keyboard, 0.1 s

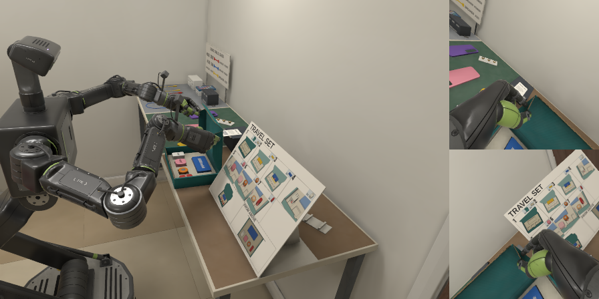R -14 481 1007, 38 40 83, 87 16 -47, 1, tips 16 38 124, 15 63 126, 6 45 63, -10 43 56, -22 42 51. L -82 480 1227, 80 39 -45, -43 -15 -89, 2, tips 15 -37 124, 15 -62 127, 7 -45 63, -10 -42 56, -22 -41 51. Base. Camera 680, 3 47 88, 100 -6 0

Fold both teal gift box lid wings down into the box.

R> r1 s1 i4 q2 j3 z9 thumb 0 -4 0 index 0 3 0 middle 0 -1 0 little 0 -1 0 L> a1 r1 w1 k5 e2 z7 thumb 0 2 0 middle 0 1 5 ring 0 1 0 little 0 -1 3
